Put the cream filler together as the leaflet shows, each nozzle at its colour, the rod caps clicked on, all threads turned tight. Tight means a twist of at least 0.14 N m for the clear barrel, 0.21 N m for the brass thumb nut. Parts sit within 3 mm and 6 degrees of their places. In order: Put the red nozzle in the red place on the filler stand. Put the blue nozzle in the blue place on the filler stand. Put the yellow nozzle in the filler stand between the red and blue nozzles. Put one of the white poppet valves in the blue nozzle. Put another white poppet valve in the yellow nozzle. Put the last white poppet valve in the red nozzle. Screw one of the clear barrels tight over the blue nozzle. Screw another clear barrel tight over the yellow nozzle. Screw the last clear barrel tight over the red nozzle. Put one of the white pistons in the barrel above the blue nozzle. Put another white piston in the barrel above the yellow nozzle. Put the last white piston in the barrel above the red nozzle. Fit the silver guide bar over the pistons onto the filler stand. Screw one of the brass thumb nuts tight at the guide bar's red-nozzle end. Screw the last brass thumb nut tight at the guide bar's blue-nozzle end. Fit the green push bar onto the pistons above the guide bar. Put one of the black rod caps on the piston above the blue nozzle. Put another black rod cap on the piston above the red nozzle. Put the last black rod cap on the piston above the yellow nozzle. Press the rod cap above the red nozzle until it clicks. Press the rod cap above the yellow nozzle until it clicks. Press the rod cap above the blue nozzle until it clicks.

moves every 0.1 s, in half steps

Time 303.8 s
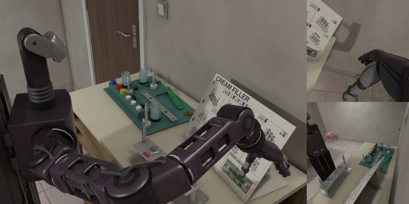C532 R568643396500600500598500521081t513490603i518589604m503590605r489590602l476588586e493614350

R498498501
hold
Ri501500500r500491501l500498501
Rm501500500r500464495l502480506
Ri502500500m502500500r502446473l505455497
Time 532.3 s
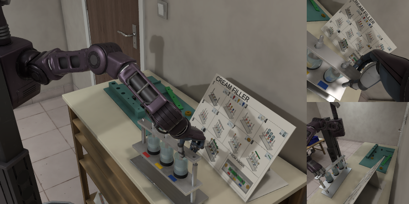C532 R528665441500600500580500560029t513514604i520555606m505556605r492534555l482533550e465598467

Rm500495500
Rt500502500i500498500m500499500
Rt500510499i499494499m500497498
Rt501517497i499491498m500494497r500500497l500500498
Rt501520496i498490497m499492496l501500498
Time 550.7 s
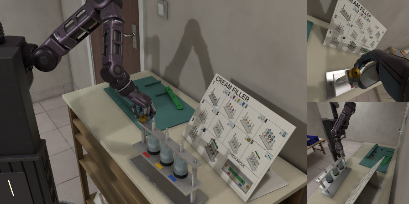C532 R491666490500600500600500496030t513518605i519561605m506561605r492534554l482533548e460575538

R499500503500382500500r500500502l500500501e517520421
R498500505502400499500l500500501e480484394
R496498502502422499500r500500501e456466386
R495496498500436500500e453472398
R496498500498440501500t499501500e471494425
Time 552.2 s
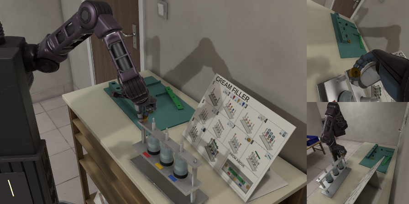C532 R491666490500600500532500595022t512522604i520556605m505556605r492534554l482533548e454577503

R498498505499558498500i498486495m499488495l500500498
R496498506500596500500i497487496r500500498e494472543
R498498505502616499500r500500498l500500498e516482585
R500498504500620500500e532496613
R500498504500622500500t506527490i499487496r500500498l500501498e535508625
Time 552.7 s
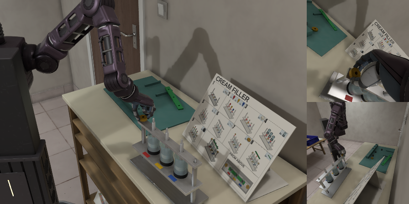C532 R491666490500600500587500549021t511522604i519555605m505556604r492534551l482534546e455572517

R499498503500622500500e525510621
R499498503499622498500m500489496r500500498l500501498e513516620
R497498504499620498500
R497498504500620500500
R497498504502620499500r500501499
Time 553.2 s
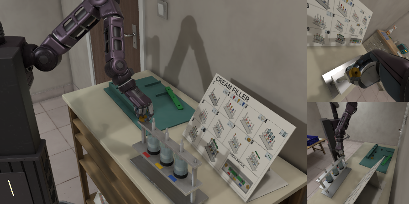C532 R491666490499600500582501442021t512522604i520556605m505556605r492534549l482535543e457574543

R498498501501620497500
R497498504499620498500
R497498504500620500500e503500492
R497498504501622502500
R497498504503620501500i497486495r500501499
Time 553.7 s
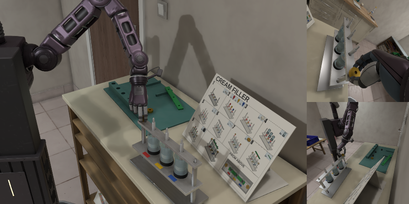C532 R491666490500600500492500400021t513522604i521556605m505556605r492535548l482535543e456573546

R497500504502618499500
R497500504500618500500
R497500504500620500500
R497498504503620501500
R497498504503602501500t502516495i499491497m500493497
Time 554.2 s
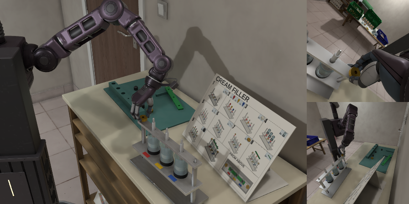C532 R491666490500600500411500454021t514523604i519557605m505556605r492535547l482535543e466584538

R495500504501558502500t500503500i500498500m500499500
R495498504500520500500t500498500i500502500m500502500
Rt500496500i500504500m500504500
R497500504500500500500m500504500
Rm500502500
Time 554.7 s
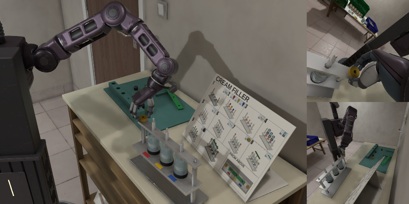C532 R491666491500600500405500470029t514519605i520561605m505560605r492535547l482535543e468587535

Rt499498500r500500502l500500501
Rt499499500r500499503l501498503
R496498502499482498500t499500500m501500500r500497504l500498505
R496498502499442498500i500499500r500499505l500499503
R496498502499404498500
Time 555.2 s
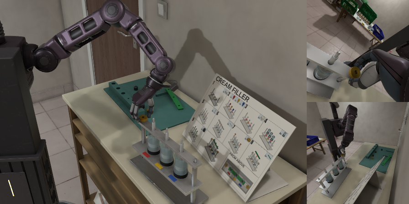C532 R491666490500600500411500455030t513518605i520561605m505560605r492533552l482533547e466585537

R496496502498384501500r500501503l501500501
R496496502498380501500r500500502l501500503
R499498503500382500500r500500502l501499502
R499500503499382498500l500500502
R498498501499382498500m500501500
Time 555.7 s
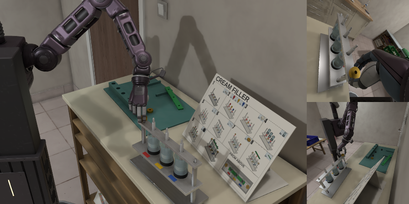C532 R491666490500600500490500400030t513518605i520560605m506560605r492534555l482532550e457573544

R499498503499382498500
R499498503500382500500
R501500502500382500500e515518504
R501500502500382500500
R500498500501382497500
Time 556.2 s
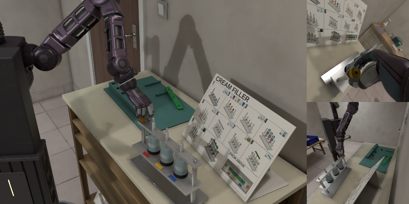C532 R491666490498600499585501448030t513518605i520560605m506561605r492534556l482533550e457574546

R498498501501382497500e528518433
R498498501501382497500
R499498503500382500500
R498500505500390500500e499498405
R497500504500412500500e465468386
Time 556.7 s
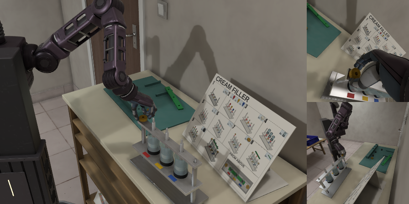C532 R491666491499600500591501541030t513518605i520560605m506561605r492534556l482533550e462578528

R496498500502436499500e453464392
R496496497500446500500e464482415
R499498503500444500500e479498437
R500500504500424500500e490514443
R498500505500406500500t499505500i500495500m500496500e498526445
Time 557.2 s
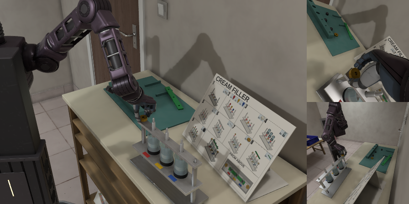C532 R491666491500600500554500584030t513518605i520560605m506561605r492534556l482533550e454574507

R496500502500426500500t499501500m500495500
R498498501500464500500i500495500
Ri500499500m500495500
Rt501510498i500496499m500497499r500500499l500500499
Rt501518496i499493498m499494498r500500497l500500498
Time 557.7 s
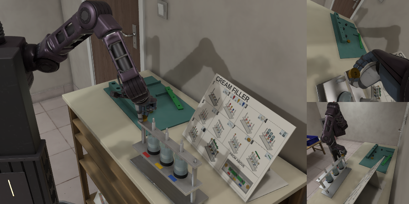C532 R491666490500600500531500595024t512520605i520556605m506556605r492534555l482533550e454577503

R496500500t502522494i499491497m499493497l501500498
Rt502519494l501500498
R497498504499520498500t502519495i499489497m500491497r500500498l501500498
R497498504500562500500i499488497r500500498
R496498506500600500500r500500498l500500498e497472550
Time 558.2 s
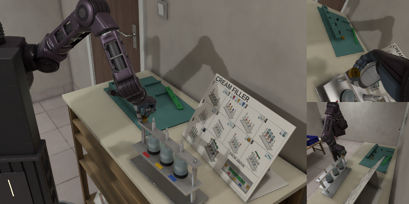C532 R491666490500600500555500584021t511521605i520555605m505555605r492534551l483533547e453575503

R495498504500618500500e520482592
R497498504498620501500t505522493m500491496r500500498l500500498e535496619
R499498503498620501500t507525491i498488496m500489495r500500498e535510625
R497498504500620500500t508527490i498487496m500488495r500500498l500501498e525514621
R496498502501620497500e512516618
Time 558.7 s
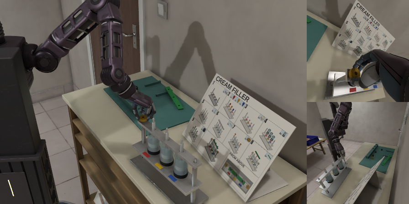C532 R491666490499600500600501497021t510522604i521555605m505556605r492534549l482533544e458573530

R497498504501620497500i497487495r499501499
R497500504500620500500i497486495m499488494l500501499
R497500504500618500500
R497498504500620500500
R498498505502622499500r500501499l500501499
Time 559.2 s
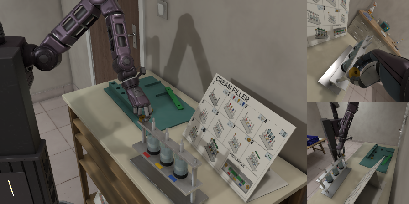C532 R491666490500600500550500413021t512522604i521556605m505555605r491535548l482535543e455573548

R498498505502620499500e504500489
R498498505502620499500
R500500504500620500500
R500500504500620500500
R499500503502618499500
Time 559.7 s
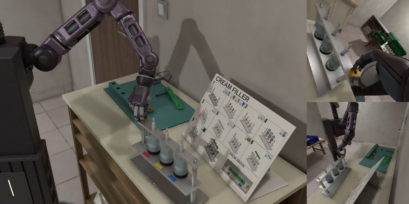C532 R491666490500600500452500412021t513523604i521556606m505555604r491535547l482535542e460577544

R499500503502620499500i497484494m500489495r500501500
R499500503502618499500
R499500503501596502500t503515496i498491498m500494498
R497500504501554502500t500501500i500499500m500499500r500499500
R497500504500518500500t500498500i500502500m500502500r500499500
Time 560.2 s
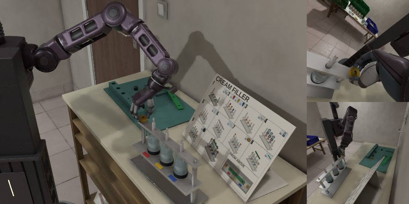C532 R491666490499600500405499469023t513521605i520557606m505556605r492536547l482535542e468588536

Rt500496500i500504500m500504500
Rt500496500m500504500
R498498501m500502500
Rr500499503l500499503
Rt500500499m500501500l500499502
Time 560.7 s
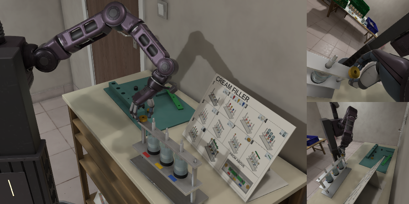C532 R491666490500600500405500469031t513517605i520561606m505560605r492534549l482535544e468588536

R496498502500480500500t500501500r500499506l501498505
R496498502500438500500l500499502
R496498502499402498500l501498503
R496498502499384498500r500500502l500499502
R496498502499380498500r500500502
